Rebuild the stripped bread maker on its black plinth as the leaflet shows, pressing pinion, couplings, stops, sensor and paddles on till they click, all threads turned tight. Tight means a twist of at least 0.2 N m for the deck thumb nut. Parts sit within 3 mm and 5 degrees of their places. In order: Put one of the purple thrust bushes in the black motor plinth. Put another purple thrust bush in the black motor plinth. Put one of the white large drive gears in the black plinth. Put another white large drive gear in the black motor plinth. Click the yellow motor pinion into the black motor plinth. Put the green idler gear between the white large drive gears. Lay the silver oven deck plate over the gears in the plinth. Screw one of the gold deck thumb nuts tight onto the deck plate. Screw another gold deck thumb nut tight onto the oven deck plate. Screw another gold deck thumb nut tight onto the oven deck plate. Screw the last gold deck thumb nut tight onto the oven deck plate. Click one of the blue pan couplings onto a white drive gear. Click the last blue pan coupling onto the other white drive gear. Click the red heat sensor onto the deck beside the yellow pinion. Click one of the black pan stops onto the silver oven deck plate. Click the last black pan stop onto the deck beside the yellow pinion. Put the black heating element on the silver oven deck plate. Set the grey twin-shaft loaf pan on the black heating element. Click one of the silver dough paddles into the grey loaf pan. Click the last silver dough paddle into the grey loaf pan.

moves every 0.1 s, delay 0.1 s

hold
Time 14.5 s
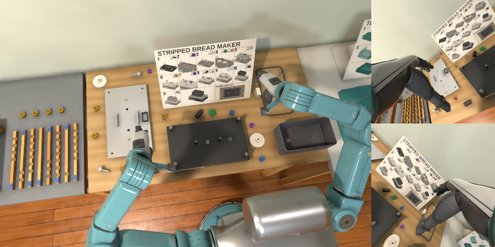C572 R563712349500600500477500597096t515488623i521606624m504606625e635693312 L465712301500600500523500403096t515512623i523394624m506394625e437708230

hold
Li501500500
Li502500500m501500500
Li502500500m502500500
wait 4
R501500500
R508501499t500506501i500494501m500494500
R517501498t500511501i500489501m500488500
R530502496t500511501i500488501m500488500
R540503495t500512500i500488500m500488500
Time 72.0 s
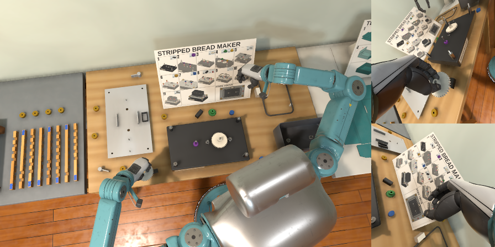C572 R559744377500600500432500574026t515526625i524567626m506567625e644720357 L460761292501600499451500413009t515466625i524442625m506442625e433725206

L547493530500512500500e487510557
L546493531500511500500
L546493531500511500500
L546494530501512500500
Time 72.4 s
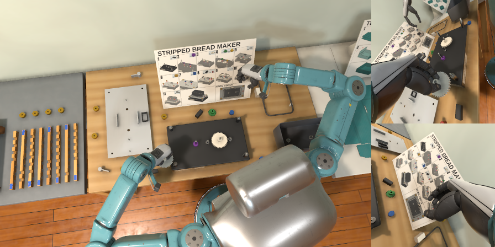C572 R559744377500600500432500574026t515526625i524567626m506567625e644720357 L480758305500600499437499422009t515466625i524442625m506442625e429729232

L546493530501512500500t501491497m500506497
L546494529500511499500
L543500527500511500500e515499553
L537508524501509500500
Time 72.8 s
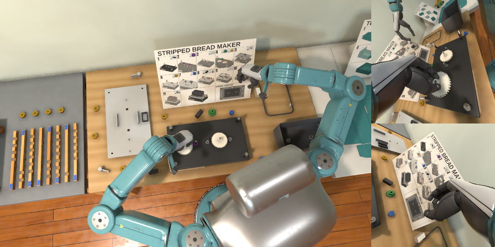C572 R559744377500600500432500574026t515526625i524567626m506567625e644720357 L500756317500600499425499434009t515466624i524442625m506442625e434730257

L522514515501505500500t501490497i499503499
L508517505501502499500t501489497m499507497
L501512500t501490497
Lt500492498m500506498
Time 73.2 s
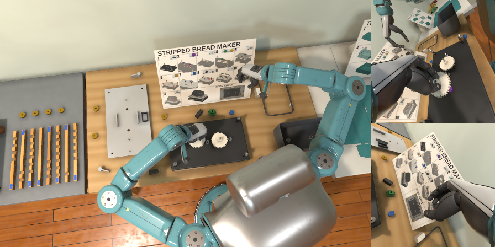C572 R558744377500600500432500574026t515526625i524567626m506567625e644720357 L508762323500600500420500439009t515466624i524442625m506442625e437733263

hold
L499500500
Li499503499
hold
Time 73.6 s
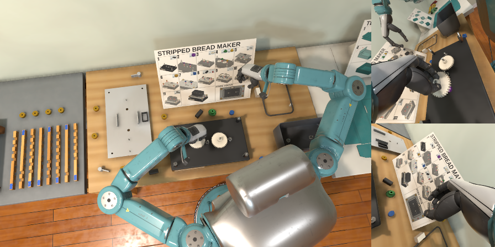C572 R559744377500600500432500574026t515526625i524567626m506567625e644720357 L508762322500600500420500439009t516466624i524442625m507442625e437733262

hold
L500500500500500501500
L500501499501499503500
L500502499501499504500
L500504499501499503500
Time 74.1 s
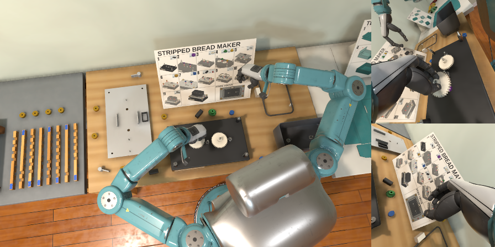C572 R559744377500600500432500574026t515526625i524567626m506567625e644720357 L507762322498600501421499439009t515466624i524442625m507442625e437733263

L499505499
L500506499
L500506500
L500505500
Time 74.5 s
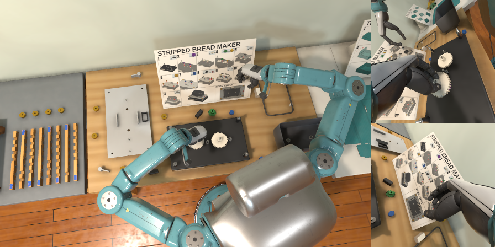C572 R558744377500600500432500574026t515526625i524567626m506567625e644720357 L507765322496600502421498438009t515466624i524442625m507442625e437734262

L500505500
L500505500
L500505500
L500505500
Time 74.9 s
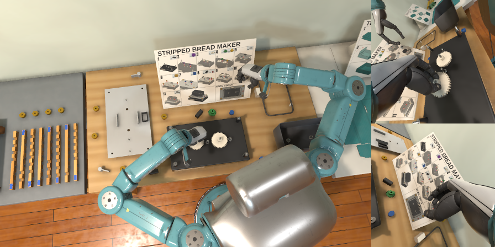C572 R559744377500600500432500574026t515526625i524567626m506567625e644720357 L507767322496600502421498438009t516466624i524442625m507442625e437735262

L500506500
L500506500t499491497i500502499
L500505500
L500505500
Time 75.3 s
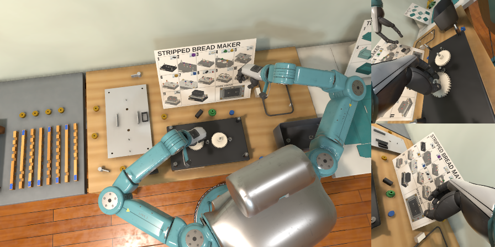C572 R559744377500600500432500574026t515526625i524567626m506567625e644720357 L507769322496600502421498438009t515466624i524441625m507442625e437736261

L500505500
L500506500
L500506500
L500505500
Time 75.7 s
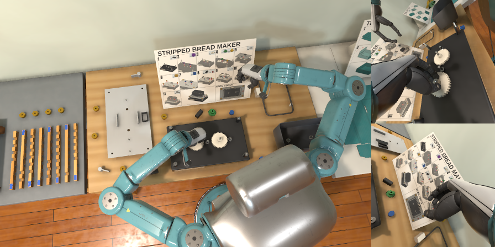C572 R559744377500600500432500574026t515526625i524567626m506567625e644720357 L507772322496600502421498438009t515466624i524441625m507442625e437737261

L500505500
L500505500
L500505500
hold
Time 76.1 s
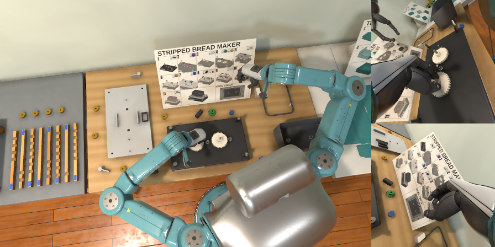C572 R559744377500600500432500574026t515526625i524567626m506567625e644720357 L507774322496600502421498438009t515466624i524441625m507442625e437739261

hold
hold
Lt499496499i500501500m500503498
Lt500499500i500501500m500501500
Lt500501500i500499500m500499500
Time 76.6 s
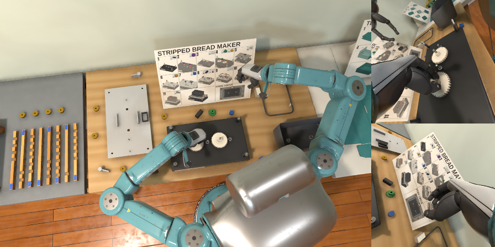C572 R559744377500600500432500574026t515526625i524567626m506567625e644720357 L507774322496600502421498438010t515466624i524441625m507442625e437739261

Lt500502500i500498500m500498500
Lt500502500i500497500m500498500
Lt500503500i500497500m500497500
Lt500505500i500494500m500492500
Lm500493500
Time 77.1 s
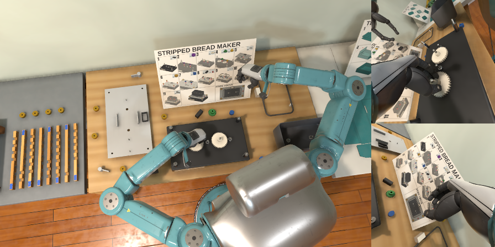C572 R559744377500600500432500574026t515526625i524567626m506567625e644720357 L507774322496600502421498438018t515471625i525437625m507437625e437739261

hold
Li499498501
hold
hold
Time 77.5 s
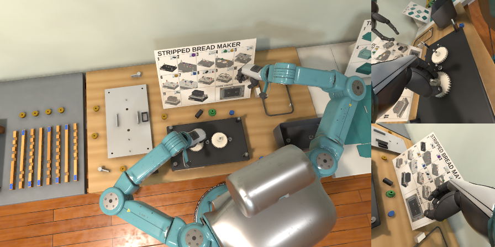C572 R559744377500600500432500574026t515526625i524567626m506567625e644720357 L507774322496600502421498438026t515473624i524433626m507433625e437739261

R506502504500498500500t501498500i500502500m500502500 L500493500
R513505509500495500500 L499484499
R523508517500492500500 L494473497500500499500
R531511523500489500500t500499500 L486468493
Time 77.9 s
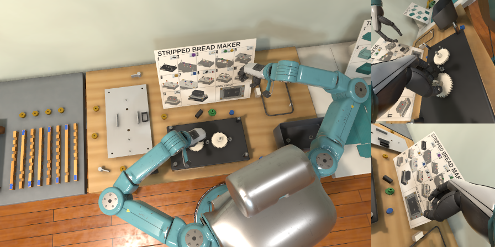C572 R564746381500600500428500569030t515525625i524569626m506569625e650722354 L506768322496600502421498438026t515473624i524433626m507433625e436736260

R537513527500487500500 L473474487499500499500e489484476
R539515529500486500500 L462485480
R537518531500487500500 L456493477
R532521534500487500500 L455498476499500499500
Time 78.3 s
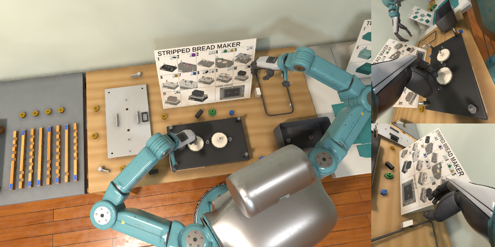C572 R579753393500600500416500554030t515524625i524569626m506569625e660724346 L492760314497600501421499438026t515473624i524433626m507432625e431731246

R522526537500488500500 L454499477
R513530539500490500500 L454499477
R503530541501491500500 L457499478499500499500
R496527543501492499500 L461500480
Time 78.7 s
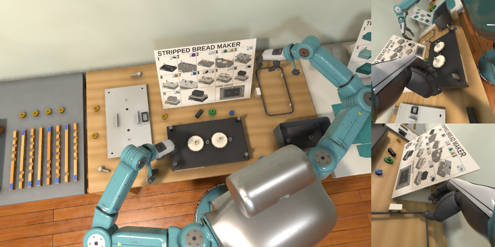C572 R586764409499600499408500540030t515524625i524569626m506569625e656728350 L473760305499600501421500438026t515473624i524433626m507432625e429730227

R489523545501493499500e460508526 L470500485
R483518545501494500500 L480500490
R482514543501495500500 L490499496
R483513537501495499500
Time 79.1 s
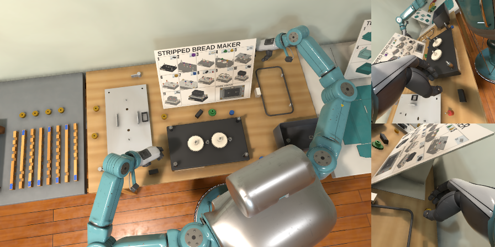C572 R581773428499600499405499532030t515524625i524569626m506569625e636731361 L464759300499600500421500438026t515473624i524433626m507432625e430729220

R487513526501496499500 L500500500
R492512515
R496508506
R499503502
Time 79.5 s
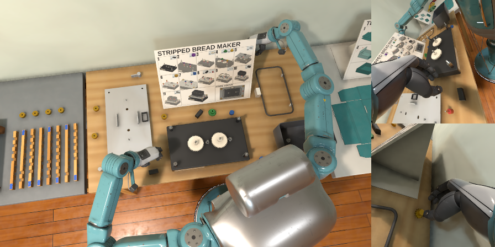C572 R577778435500600499404500528030t515524625i524569626m506569625e622731365 L464759300499600500421500438026t515473624i524433626m507432625e430729220

hold
hold
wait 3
R502508501
R504516501
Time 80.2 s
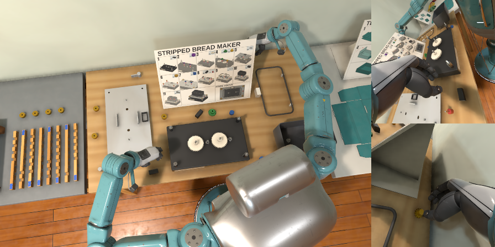C572 R577778436500600500404500528030t515524625i524569626m506569625e622732364 L464759300499600500421500438026t515473624i524433626m507432625e430729220

R504522500
R503523500
R501519500
R500512500
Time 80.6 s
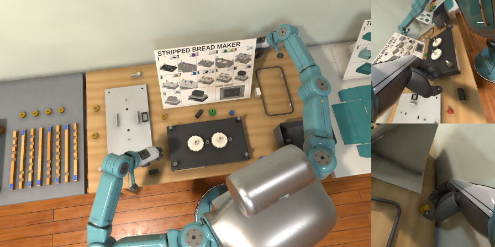C572 R579787436500600500404500528030t515524625i524569626m506569625e621736364 L464759300499600500421500438026t515473624i524433626m507432625e430729220

R501505501
hold
R500500500
hold
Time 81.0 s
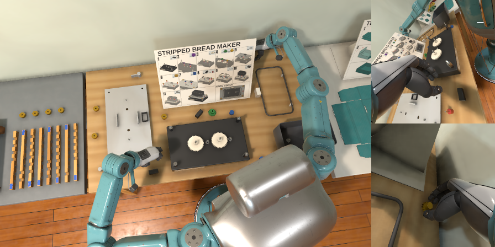C572 R579789436500600500404500528030t515524625i524569626m506569625e620737364 L464759300499600500421500438026t515473624i524433626m507432625e430729220

hold
Rt500506500i500494500m500495500
hold
Rt500506500i500494500m500495500
Rt500505500i500494500m500495500
